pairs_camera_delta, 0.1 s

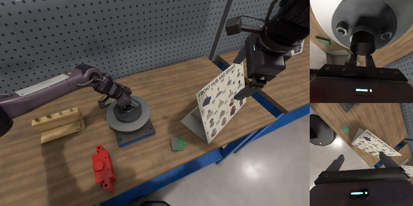R 234 -72 403, 0 38 92, 19 -91 38, 110. L -103 -1 747, 51 36 78, -40 -71 59, 23. Base. Head 0 50. Camera 719, 0 -63 -77

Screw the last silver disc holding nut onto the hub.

R: position x=+0 y=+0 z=+0 | L: position x=+0 y=+0 z=+0 rotation rx=+0.1 ry=+0.1 rz=-0.1 grip=+13 | base forward=+0 left=+0 turn_left=+0.0
